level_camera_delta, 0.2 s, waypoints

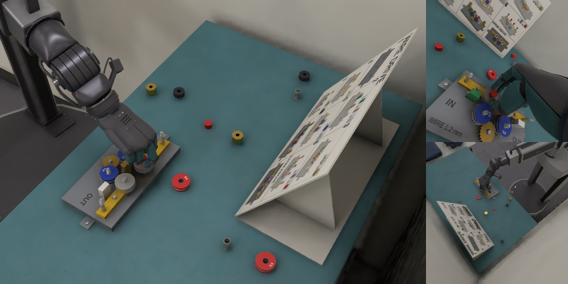R -141 831 644, 0 100 0, 85 0 -53, 19, tips 14 30 122, 24 64 123, 6 65 123, -8 29 69, -18 31 61. Base. Camera 890, 1 77 63, 100 -1 0

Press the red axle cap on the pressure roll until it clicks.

R500500500500500500502t500500500i500501500m500501500r499501504l500500504 B500500500
